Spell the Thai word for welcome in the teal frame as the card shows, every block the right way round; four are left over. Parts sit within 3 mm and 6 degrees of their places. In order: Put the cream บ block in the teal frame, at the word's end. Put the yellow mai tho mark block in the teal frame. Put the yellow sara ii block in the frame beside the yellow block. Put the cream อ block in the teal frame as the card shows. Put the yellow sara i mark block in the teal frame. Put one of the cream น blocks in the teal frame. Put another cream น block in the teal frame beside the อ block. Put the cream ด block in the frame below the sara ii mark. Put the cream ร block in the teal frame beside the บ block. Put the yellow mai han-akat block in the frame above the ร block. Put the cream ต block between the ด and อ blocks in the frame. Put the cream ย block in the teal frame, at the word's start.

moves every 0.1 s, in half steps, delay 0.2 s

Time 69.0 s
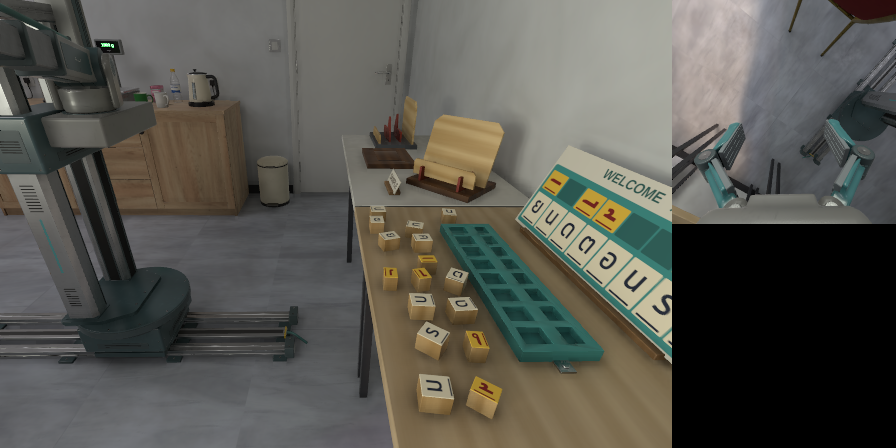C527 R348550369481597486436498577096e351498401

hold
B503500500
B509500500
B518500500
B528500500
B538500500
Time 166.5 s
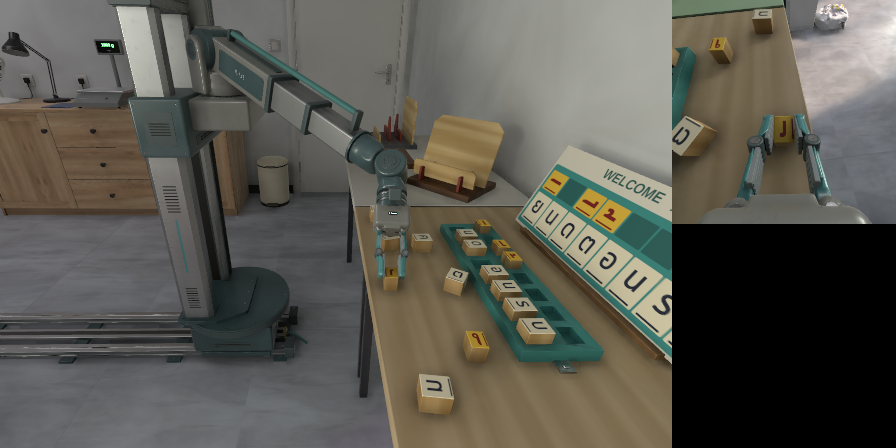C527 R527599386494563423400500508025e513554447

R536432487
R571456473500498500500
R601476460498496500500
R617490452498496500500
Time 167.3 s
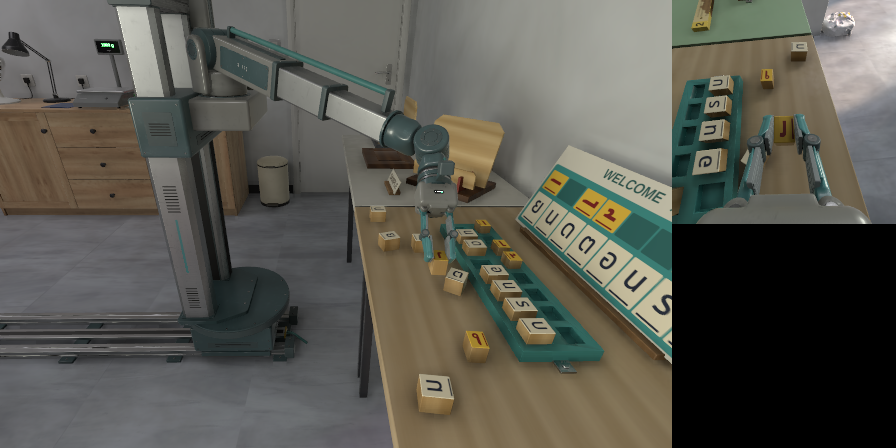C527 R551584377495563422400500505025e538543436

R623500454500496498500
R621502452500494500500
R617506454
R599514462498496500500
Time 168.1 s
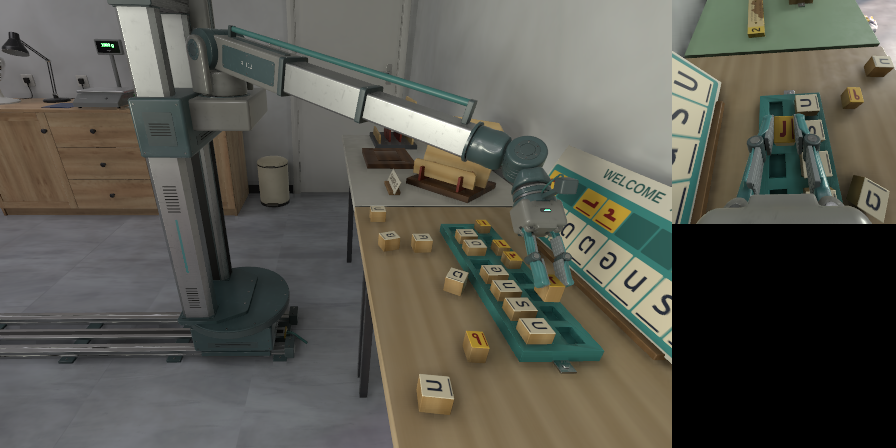C527 R590587361499562422400500501025e572547421

R498518500
R498510500
hold
hold
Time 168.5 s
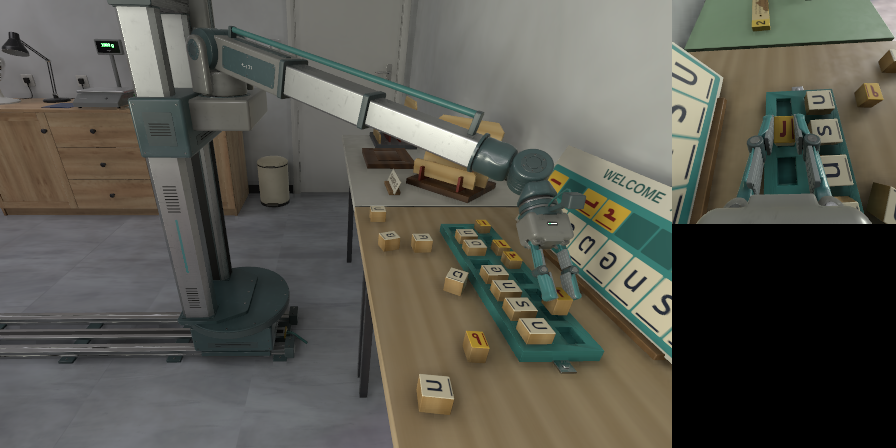C527 R592591361500562422400500500025e572551420

hold
R500508500
R500516500
R500524500
R500526500
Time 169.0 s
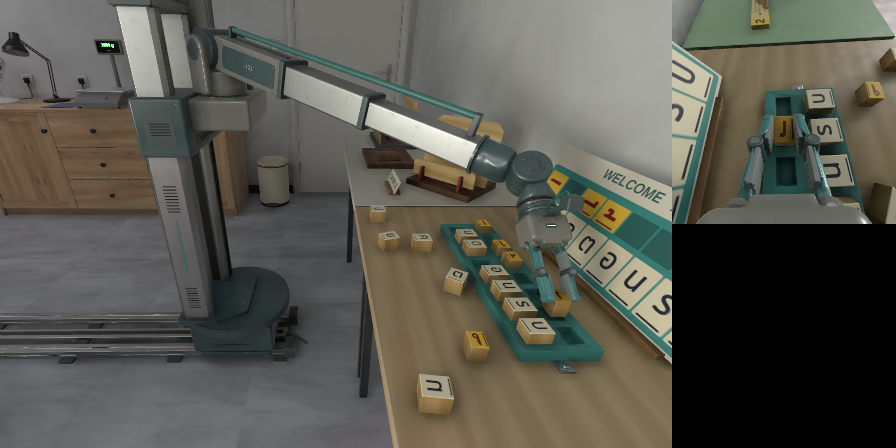C527 R591593361500562422400500500025e572552420

R500520500
hold
hold
R500502500500500500510
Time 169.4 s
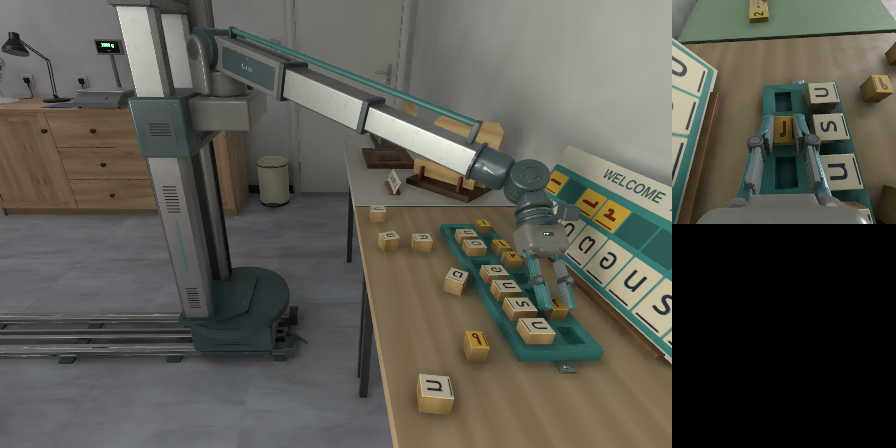C527 R591596361500562422400500500025e572555420

R500502500500500500508
hold
hold
R500494500
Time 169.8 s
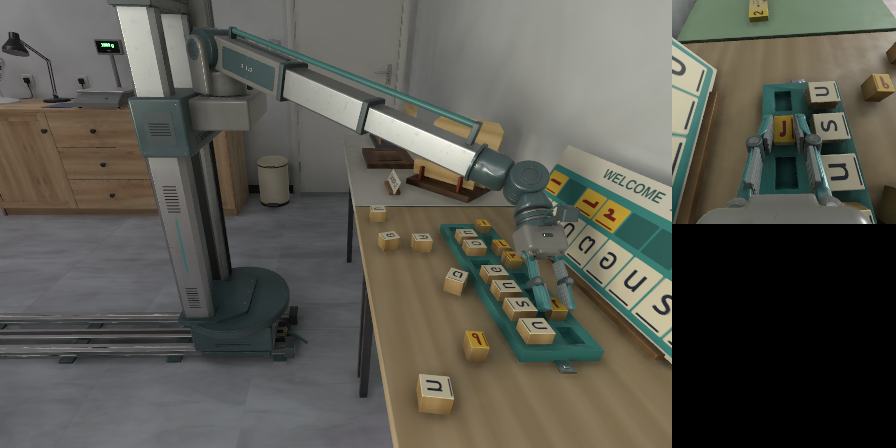C527 R591597361500562422400500500035e572556420

R500476500
R500456500
R496448502496498498500
R490456506488494498523
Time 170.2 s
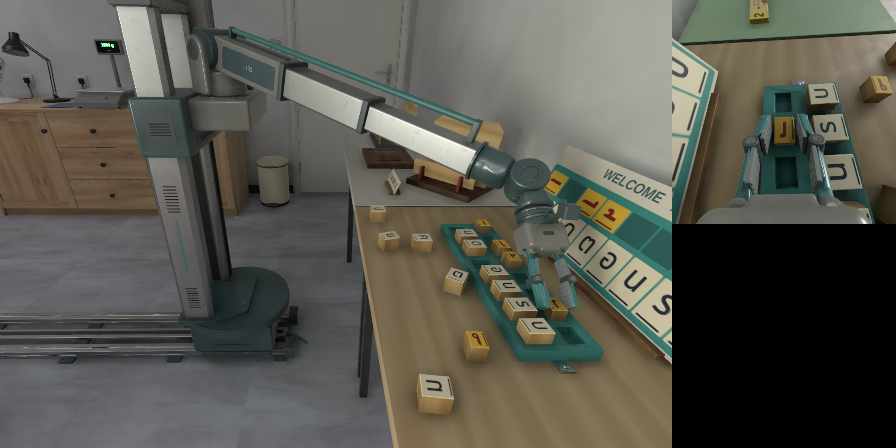C527 R591594361500562422400500500033e572554420

R482472510478488494500
R478484514470482491500
R472494517466478489500
R470498519466474489500
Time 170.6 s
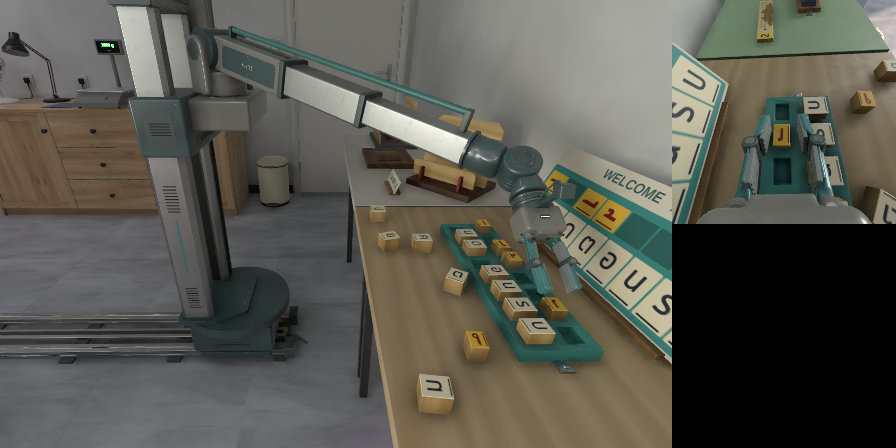C527 R589587362507553416400503494043e566551425

R470498521468470489500
R470498523472466489500
R468498525478464492500
R465500527482462492500
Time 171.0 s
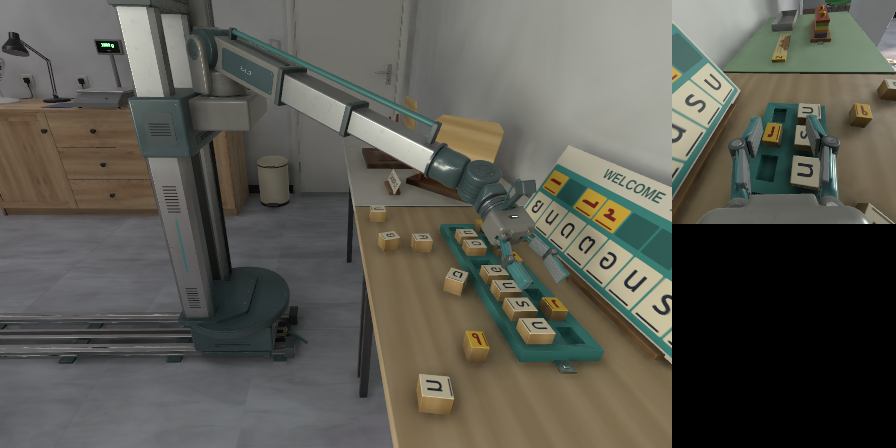C527 R583586366525534410403506475056e550560432

R461500527488458496500
R461502529494456498500
R459502529502456504500
R459502531506458510500
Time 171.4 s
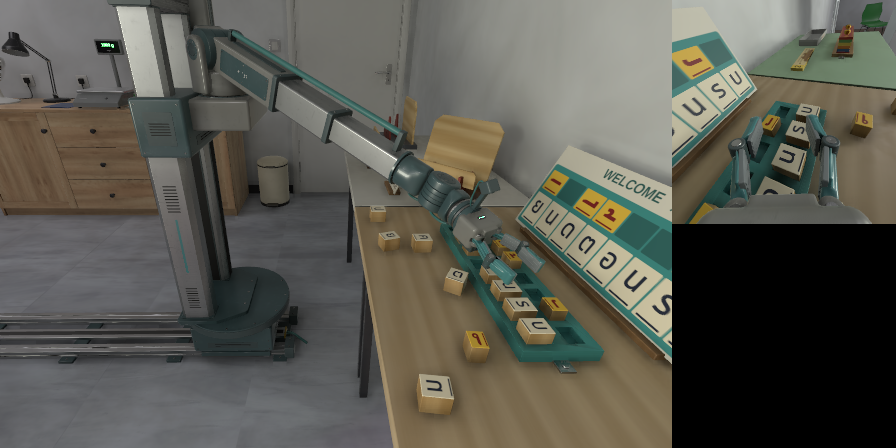C527 R577586371549526416413506451056e532564434

R457504531510460514500
R455504531512462516500
R457502531514462518500
R455502531516466522500
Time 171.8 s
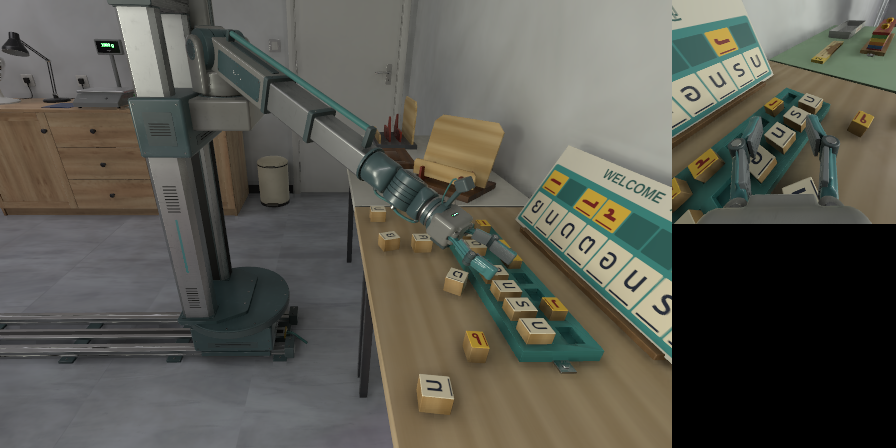C527 R569587377566534433428504431056e516560432

R457506531518470526500
R459510529517476530500
R466512521515482528500
R474514516512490522500
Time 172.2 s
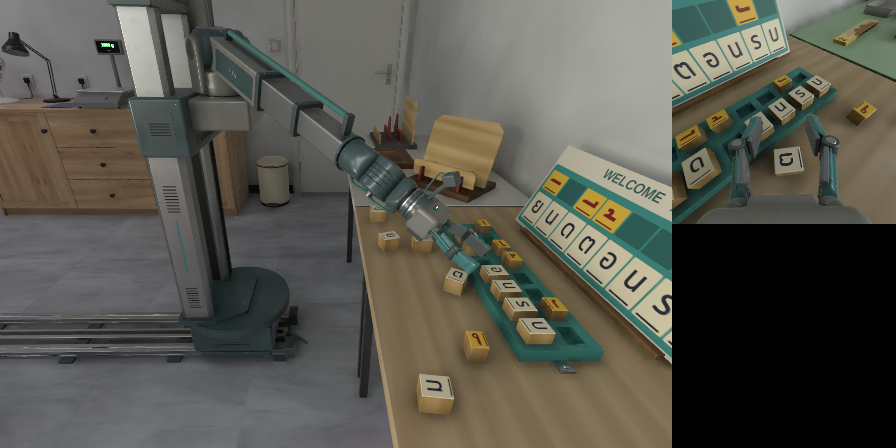C527 R561588382571550450442501419056e506552429

R486514510508494514500
R494512504
hold
hold
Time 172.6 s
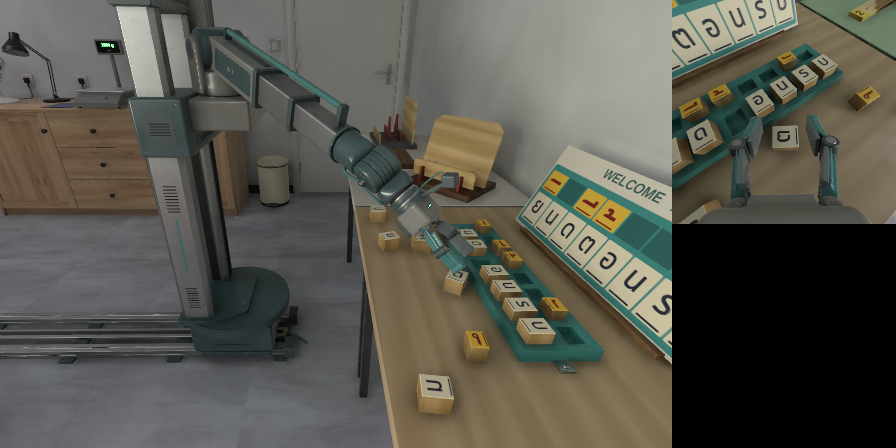C527 R558590385567560457446500416056e505549428

hold
R502516500
R502530500
R500540500
R500538500
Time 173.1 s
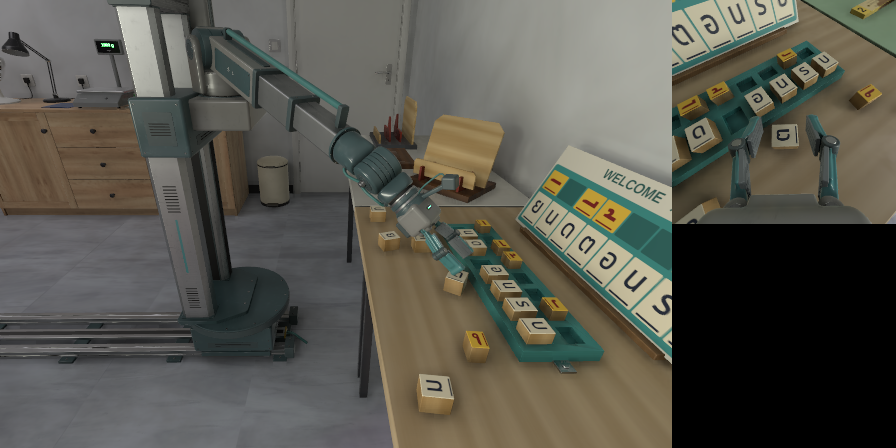C527 R558592384567560457446500416056e505551427

R500528500
R500518500500500500460
R500510500500500500460
R500506500500500500460
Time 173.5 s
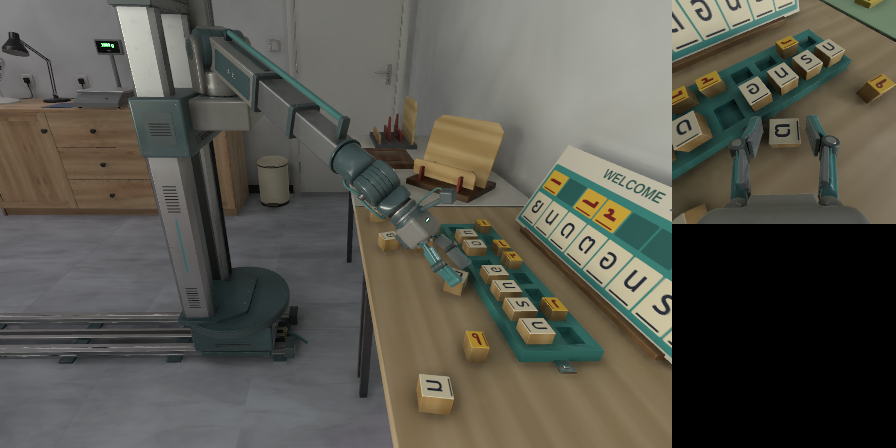C527 R558598384567560457446500416056e505556427

R500504500500500500460
R500502500500500500460
hold
hold
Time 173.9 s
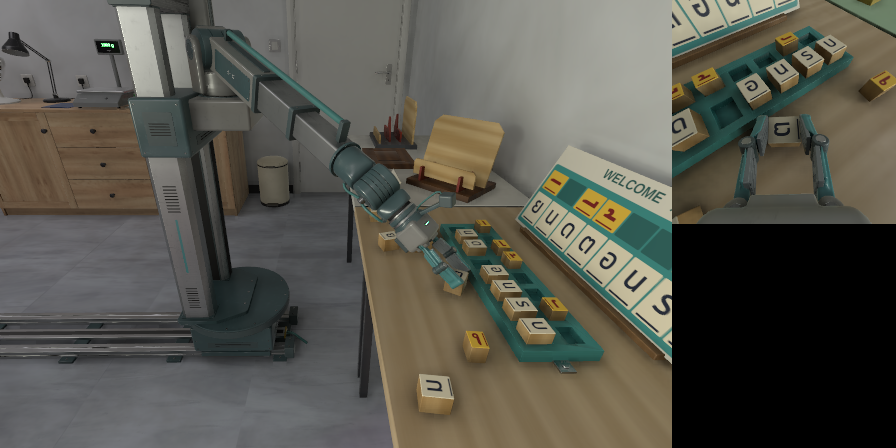C527 R558599384567560457446500416039e505557427

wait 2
R500468500
R500436500
R502420502498502496500
R506430504494504488500
R516454508490510478500
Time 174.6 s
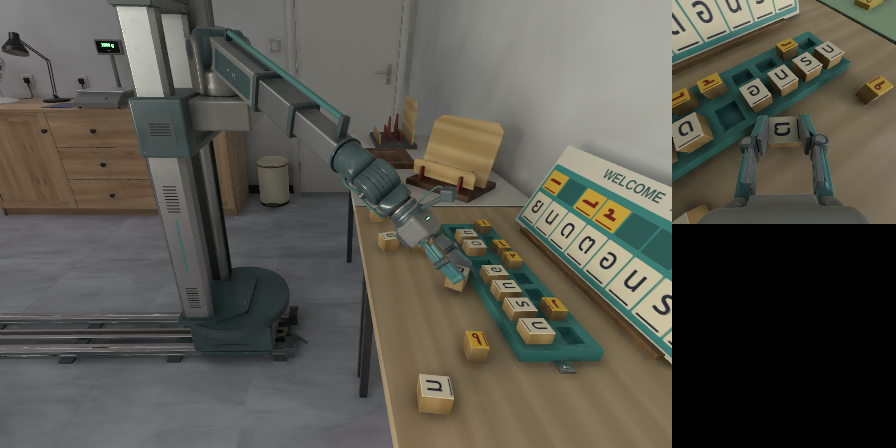C527 R558594384567560457446500416039e505553427

R522472512487516472500
R524484514485522470500
R522490514483526472500
R522494514484532476500
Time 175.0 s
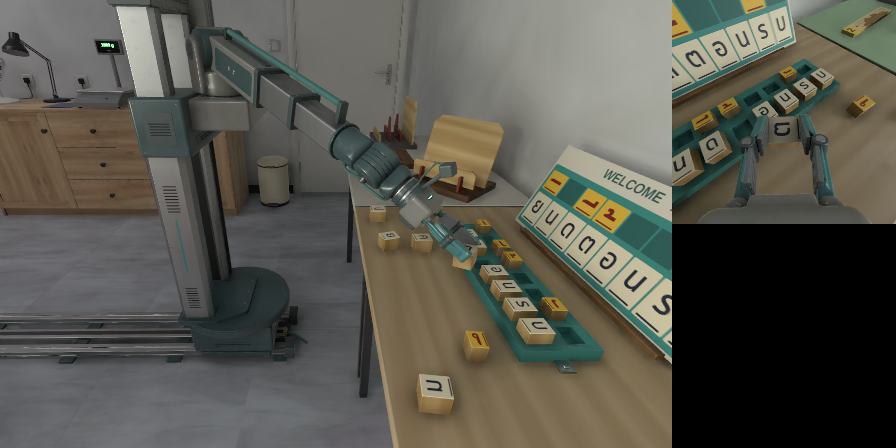C527 R561584386571548449441503419039e505551435

R522494516486536480500
R524494518488538482500
R524494516490538484500
R524498516494540490500
